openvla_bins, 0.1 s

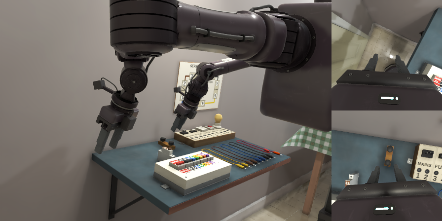R 48 75 1281, -42 82 40, 54 -13 83, 40. L -162 97 786, -39 86 32, 46 -12 88, 51. Base. Camera 458, 12 -97 -22

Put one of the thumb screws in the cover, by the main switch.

125 134 132 129 127 129 93 127 128 127 128 127 128 117 128 128 128
